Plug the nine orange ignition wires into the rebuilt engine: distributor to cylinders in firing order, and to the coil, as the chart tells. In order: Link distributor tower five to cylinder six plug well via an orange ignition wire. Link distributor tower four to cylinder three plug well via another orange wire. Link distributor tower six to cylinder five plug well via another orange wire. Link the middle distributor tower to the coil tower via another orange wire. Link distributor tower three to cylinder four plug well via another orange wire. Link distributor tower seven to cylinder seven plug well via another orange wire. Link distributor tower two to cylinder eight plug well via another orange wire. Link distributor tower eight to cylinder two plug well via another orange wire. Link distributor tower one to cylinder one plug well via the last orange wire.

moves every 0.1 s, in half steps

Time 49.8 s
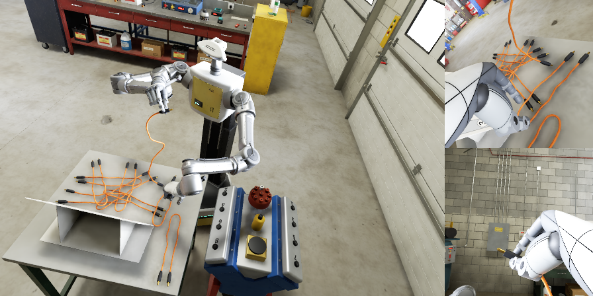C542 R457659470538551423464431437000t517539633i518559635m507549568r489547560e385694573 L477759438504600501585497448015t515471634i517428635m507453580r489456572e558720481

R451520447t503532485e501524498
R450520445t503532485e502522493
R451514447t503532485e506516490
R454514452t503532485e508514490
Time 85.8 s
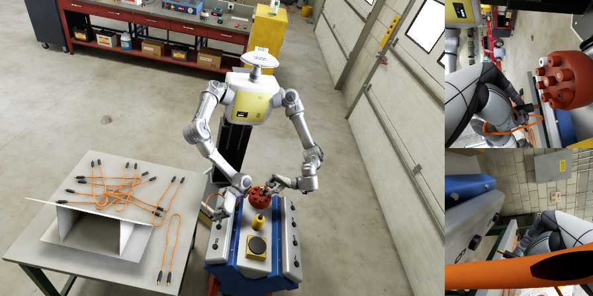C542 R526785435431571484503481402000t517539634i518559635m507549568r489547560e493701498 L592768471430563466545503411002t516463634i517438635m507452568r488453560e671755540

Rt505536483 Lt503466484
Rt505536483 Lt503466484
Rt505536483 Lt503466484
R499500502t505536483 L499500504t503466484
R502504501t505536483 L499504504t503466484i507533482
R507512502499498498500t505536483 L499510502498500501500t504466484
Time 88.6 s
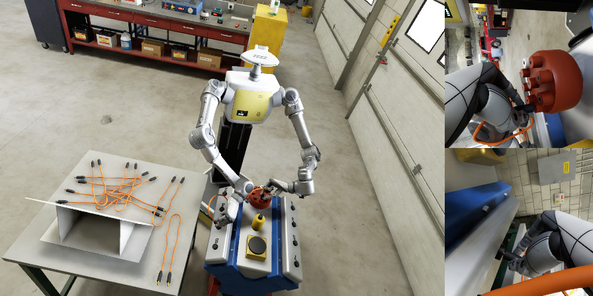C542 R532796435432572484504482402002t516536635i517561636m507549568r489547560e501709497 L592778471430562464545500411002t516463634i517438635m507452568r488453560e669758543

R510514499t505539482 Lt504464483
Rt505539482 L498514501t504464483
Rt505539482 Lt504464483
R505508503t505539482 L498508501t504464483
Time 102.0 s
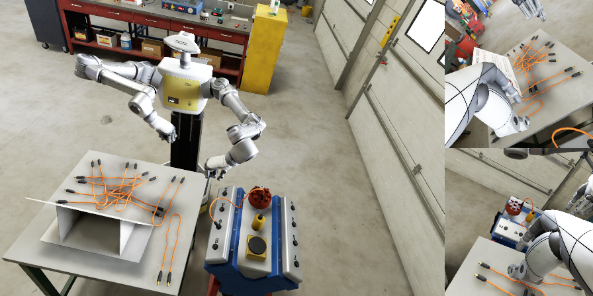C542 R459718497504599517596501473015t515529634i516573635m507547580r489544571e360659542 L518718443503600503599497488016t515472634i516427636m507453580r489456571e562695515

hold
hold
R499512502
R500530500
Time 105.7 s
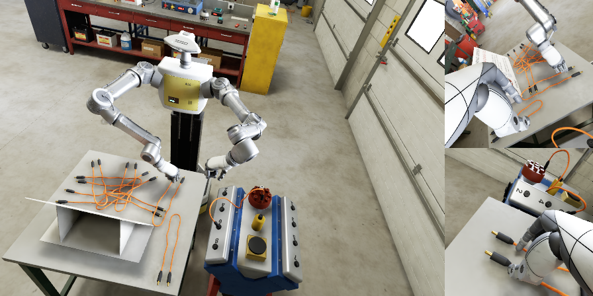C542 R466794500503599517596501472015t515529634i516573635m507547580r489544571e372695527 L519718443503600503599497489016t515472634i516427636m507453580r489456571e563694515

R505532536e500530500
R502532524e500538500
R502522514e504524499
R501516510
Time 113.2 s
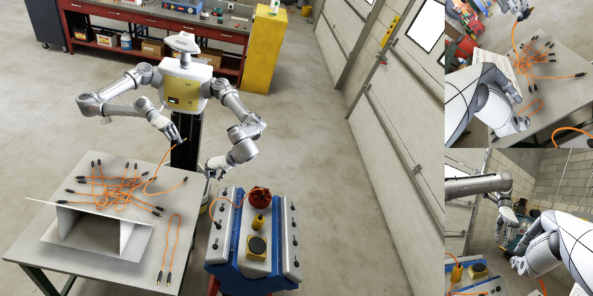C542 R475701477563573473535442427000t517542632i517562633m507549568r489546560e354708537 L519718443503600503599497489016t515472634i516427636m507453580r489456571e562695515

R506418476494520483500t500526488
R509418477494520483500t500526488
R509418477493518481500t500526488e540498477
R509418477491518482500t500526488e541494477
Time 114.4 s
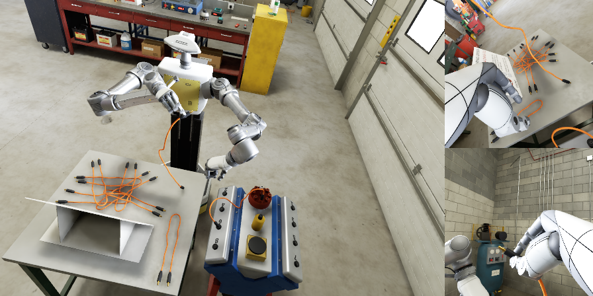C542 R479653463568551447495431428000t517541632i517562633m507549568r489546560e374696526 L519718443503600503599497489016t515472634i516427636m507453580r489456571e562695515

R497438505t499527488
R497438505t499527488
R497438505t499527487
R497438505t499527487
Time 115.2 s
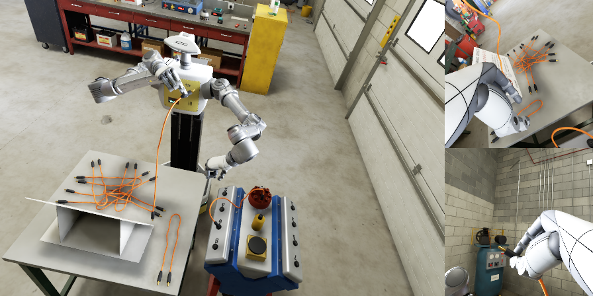C542 R479630464568550447495431428000t517541632i517562633m507549568r489546560e378678527 L519718443503600503599497489016t515472634i516427636m507453580r489456571e562695515

R497476503t499527487e504484501
R497488505t499527488
Rt499527488
Rt499527488
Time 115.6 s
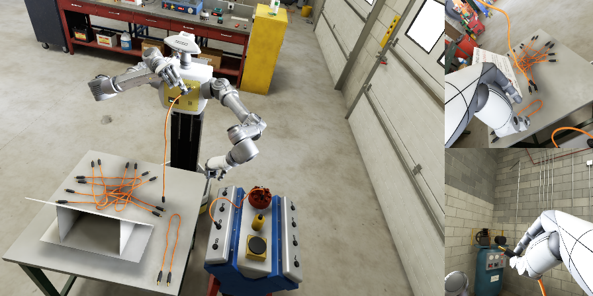C542 R479628464568550447495431428000t517541632i517561633m507549568r489546560e378676527 L519718443503600503599497489016t515472634i516427636m507453580r489456571e562695515

Rt499527487
Rt499527487
Rt499527487
Rt499527487
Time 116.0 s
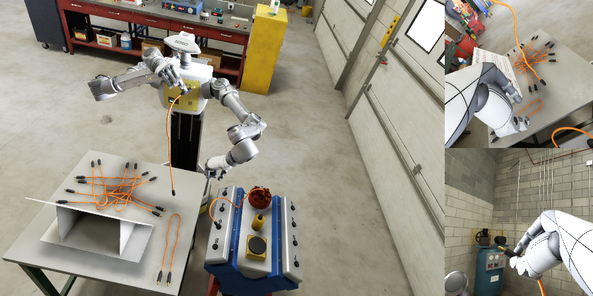C542 R479628464568550447495431428000t517541632i517561633m507549568r489546560e378676527 L519718443503600503599497489016t515472634i516427636m507453580r489456571e562695515

Rt498527487
Rt498527487
Rt498527488
Rt498527488
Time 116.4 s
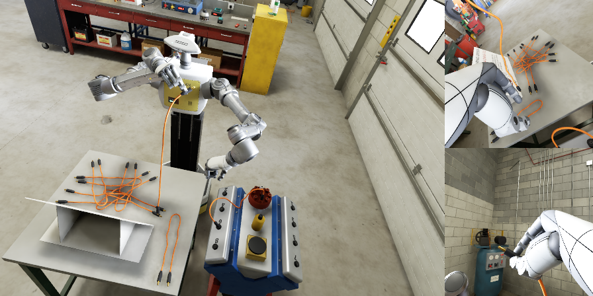C542 R479628464568550447495431428000t517541632i517561633m507549568r489546560e378676527 L519718443503600503599497489016t515472634i516427636m507453580r489456571e562695515

Rt498527488
Rt498527487
Rt498527487
Rt498527487
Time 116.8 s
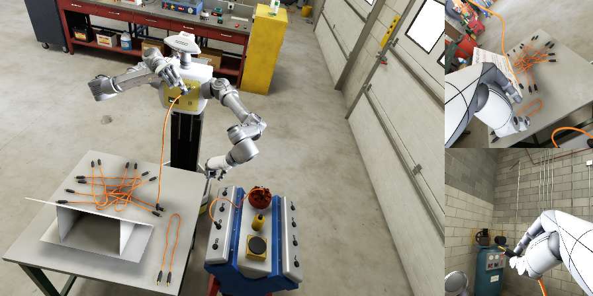C542 R479628464568550447495431428000t517541632i518561633m507549568r489546560e378676527 L519718443503600503599497489016t515472634i516427636m507453580r489456571e562695515

Rt498527487
Rt498527487
Rt498527487
Rt498527488
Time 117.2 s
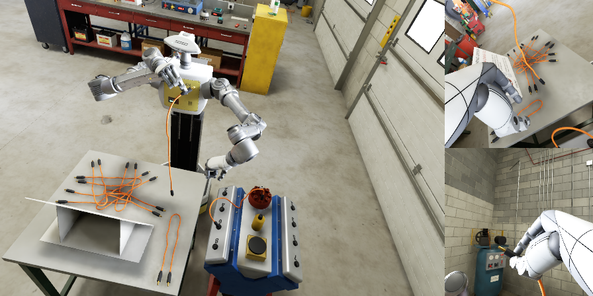C542 R479628464568550447495431428000t517541632i518561633m507549568r489546560e378676527 L519718443503600503599497489016t515472634i516427636m507453580r489456571e562695515

Rt498527488
Rt498527488
Rt498527487
Rt498527487
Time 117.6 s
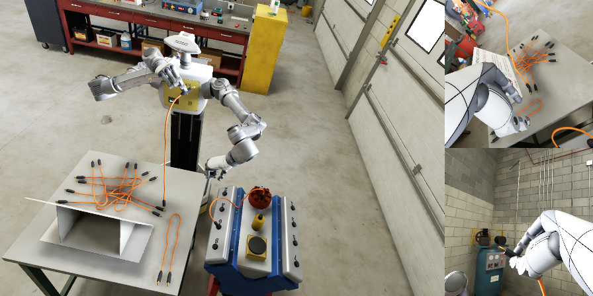C542 R479628464568550447495431428000t517541632i518561633m507549568r489546560e378676527 L519718443503600503599497489016t515472634i516427636m507453580r489456571e562695515

Rt498527487
Rt498527487
Rt498527487
Rt498527488
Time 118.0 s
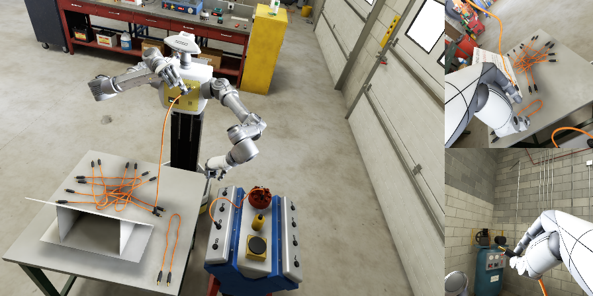C542 R479628464568550447495431428000t517541632i518561633m507549568r489546560e378676527 L519718443503600503599497489016t515472634i516427636m507453580r489456571e562695515

Rt498527488
Rt497527487
Rt497527487
Rt497527487
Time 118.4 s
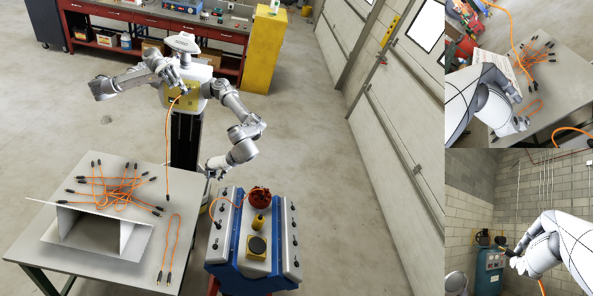C542 R479628464568550447495431428000t517541632i518561633m507549568r489546560e378676527 L519718443503600503599497489016t515472634i516427636m507453580r489456571e562695515

Rt497527487
Rt497527487
Rt497527487
Rt497527487
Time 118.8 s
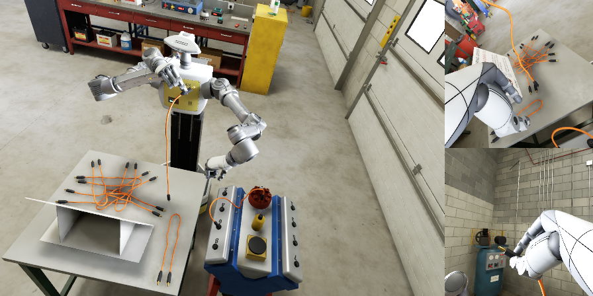C542 R479628464568550447495431428000t517541632i518561633m507549568r489546560e378676527 L519718443503600503599497489016t515472634i516427636m507453580r489456571e562695515

Rt497527487
Rt497527487
Rt497527487
Rt497527487
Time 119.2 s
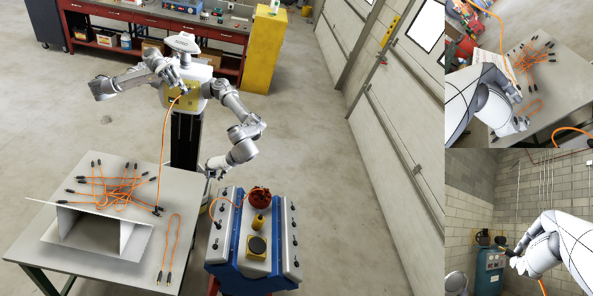C542 R479628464568550447495431428000t517541632i518561633m507549568r489546560e378676527 L519718443503600503599497489016t515472634i516427636m507453580r489456571e562695515

Rt497527487
Rt497527487
Rt497527487
Rt497527487
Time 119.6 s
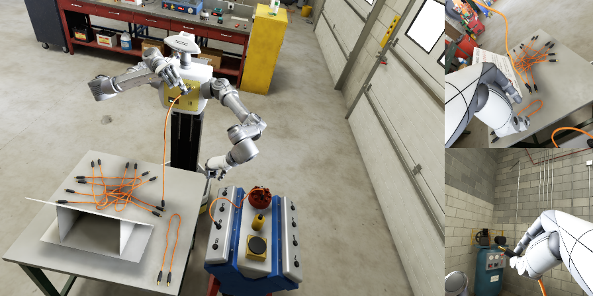C542 R479628464568550447495431428000t517541632i518561633m507549568r489546560e378676527 L519718443503600503599497489016t515472634i516427636m507453580r489456571e562695515

Rt497527487
Rt497527487
Rt497527487
Rt497527487
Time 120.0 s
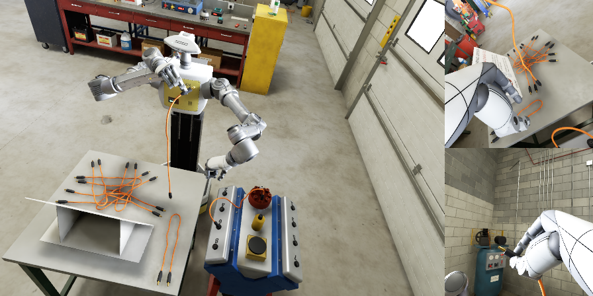C542 R479628464568550447495431428000t517541632i518561633m507549568r489546560e378676527 L519718443503600503599497489016t515472634i516427636m507453580r489456571e562695515

Rt497527487
Rt497527487
Rt497527487
Rt496527487
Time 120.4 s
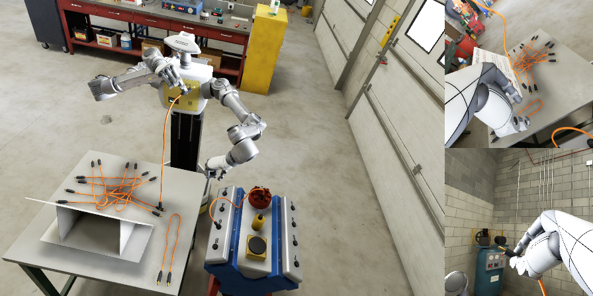C542 R479628464568550447495431428000t517541632i518561633m507549568r489546560e378676527 L519718443503600503599497489016t515472634i516427636m507453580r489456571e562695515

Rt496527487
Rt496527487
Rt496527487
R498498507t496527487 L498498507
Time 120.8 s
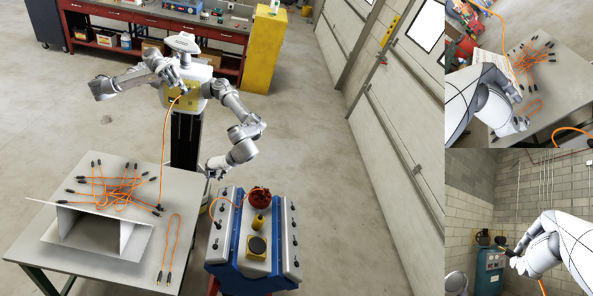C542 R479628464568550447495431428000t517541632i518561633m507549568r489546560e378676527 L519718443503600503599497489016t515472634i516427636m507453580r489456571e562695515

R500498515t496527487i506471484 L496502509
R501498527t496527487 L491506513
R502500541t496527487 L486510518
R502502555t496527487 L484516527
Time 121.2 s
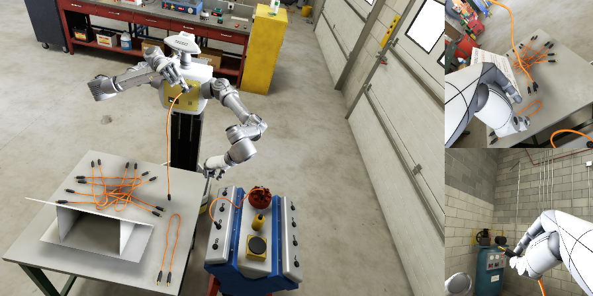C542 R480629469568550447495430428000t517541632i518561633m507549568r489546560e378676527 L517720446504600503599497489016t515472634i516427636m507453580r489456571e564697516

R504502571t496527487 L479522532
R507502583t496527487e491492504 L478524535
R510504593t496527487e493486506 L478524535
R509508591502500499500t496527487e495490503 L480524534
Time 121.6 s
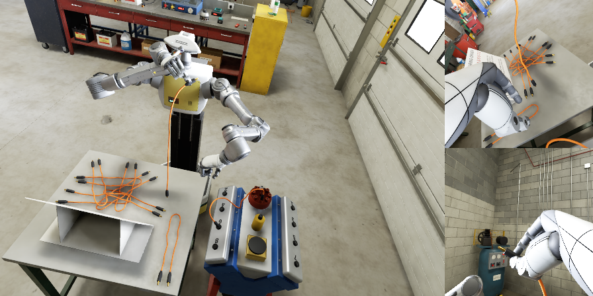C542 R481630486568550446495430428000t517541632i518561633m507549568r489546560e376675528 L513726452504600503599496489016t515472634i516427636m507453580r489456571e569702518

R507512581t496527487e499494502 L481520530
R506518563t496527487e498500501 L485512521
R504526547t496527487 L489510513
R501534527t496527487 L494504508
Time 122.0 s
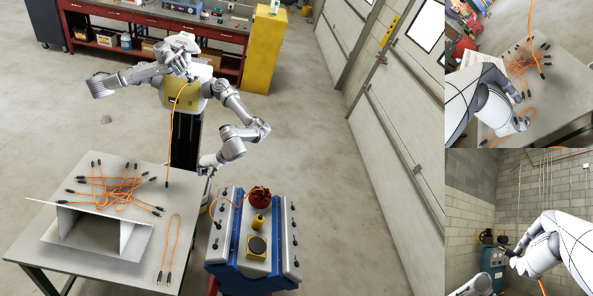C542 R483634498568550447494431428000t517541632i518561633m507549568r489546560e376674528 L510729455504600503599497489016t515472634i516427636m507453580r489456571e572705520

R498540509t496527487 L497500505500498500500
R494544493t496527487
R494546483t496527487
R491546473t496527487
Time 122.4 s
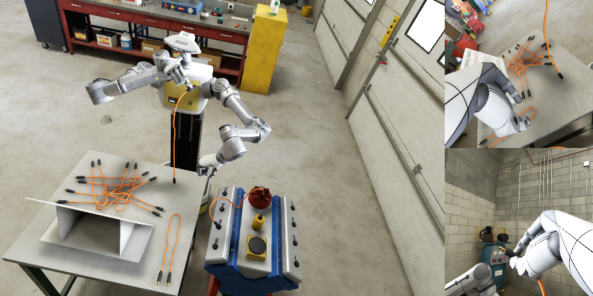C542 R482644495568550447494431428000t517541632i518561633m507549568r489546560e374682527 L510729456504600503599497489016t515472634i516427636m507453580r489456571e572705520

R491546467t496527487e484546500
R489544459t496527487
R486542454t495527487
R484538446t495527487
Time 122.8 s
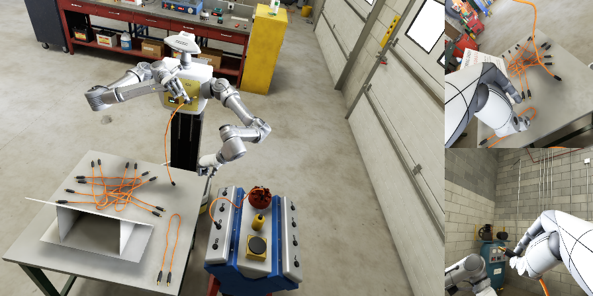C542 R480653486568550447495431428000t517541632i518561633m507549568r489546560e371691527 L510729456504600503599497489016t515472634i516427636m507453580r489456571e572705520

R483536442t495527487
R482532439t495527487e487538505
R481526435t495527487e489530505
R480522431t495527487e493528504
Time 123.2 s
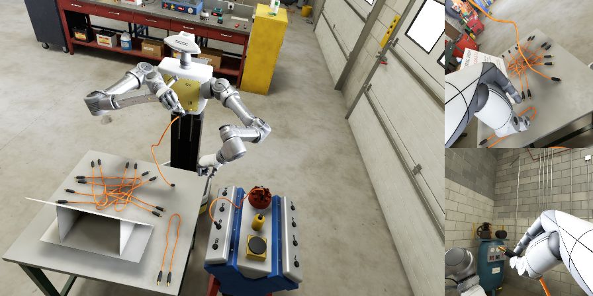C542 R477660473568551447495431428000t517541632i518561633m507549568r489546560e369698528 L510729456504600503599497489016t515472634i516427636m507453580r489456571e572705520

R478518429t495527487e500526500
R478516429t495527487e502522499
R479514435t495527487e504518499
R482510445t495527487e506514498
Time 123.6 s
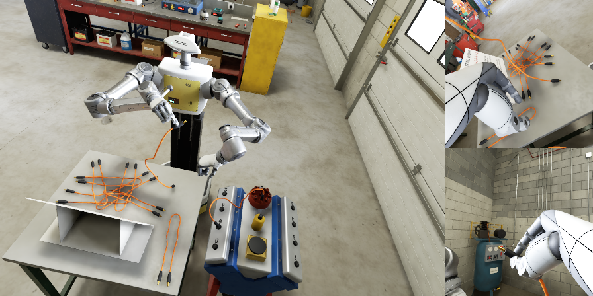C542 R473664456568551447495431428000t517541632i518561633m507549568r489546560e369702528 L510729455504600503599497489016t515472634i516427636m507453580r489456571e572705520

R485510456t495527487e506512498
R490506470t495527487e506510498
R493504481t495527487e506510498
R496502491t495527487e504506499
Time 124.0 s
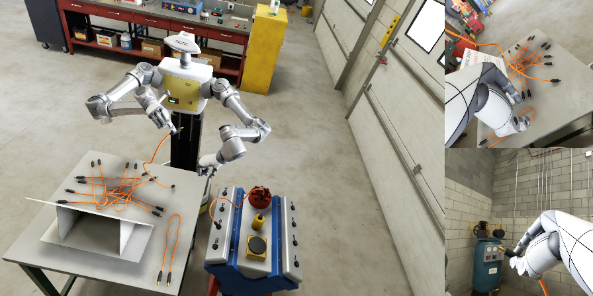C542 R472666450568550447495431428000t517541632i518561633m507549568r489546560e370703528 L510729456504600503599497489016t515472634i516427636m507453580r489456571e572705520

Rt495527487
R497496503t495527487
R497496503t495527487
Rt495527487
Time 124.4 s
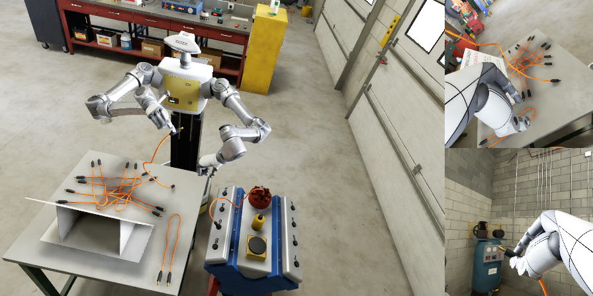C542 R472665449568550447495431428000t517541632i518561633m507549568r489546560e370703528 L510729456504600503599497489016t515472634i516427636m507453580r489456571e572705520

Rt495527488
Rt495527488
Rt495527488 L495498505
Rt495527487
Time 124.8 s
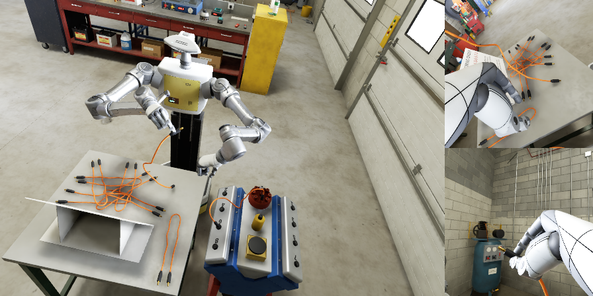C542 R472666449568550447495431428000t517541632i518561633m507549568r489546560e370703528 L510729456504600503599497489016t515472634i516427636m507453580r489456571e572705520

Rt495527487
Rt495527487
Rt495527487
Rt494527487
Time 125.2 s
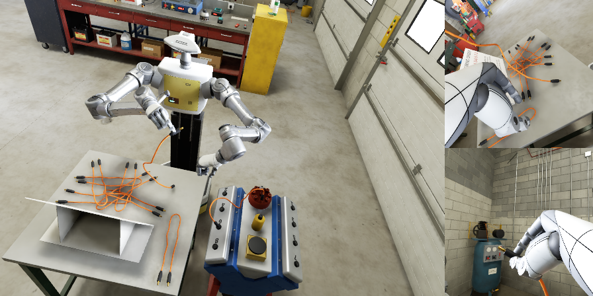C542 R472666449568550447495431428000t517541632i518561633m507549568r489546560e370703528 L510729456504600503599497489016t515472634i516427636m507453580r489456571e572705520

Rt494527487
Rt494527487
Rt494527487
Rt494527487
Rt494527487
Rt494527488
Rt494527488
Rt494527488
Rt494527487
Rt494527487
Rt494527487
Rt494527487
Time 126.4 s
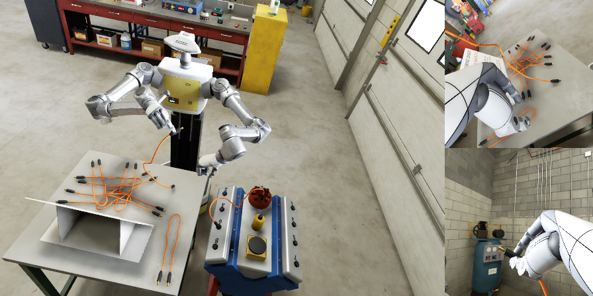C542 R472666449568550447495431428000t517540632i518561633m507549568r489546560e370703528 L510729456504600503599497489016t515472634i516427636m507453580r489456571e572705520

Rt494527487
Rt494527487
Rt494527488
Rt494527488
R497498505t494527488 L497498503
R499500511t494527487 L490504509
R500500516t494527487 L479510516
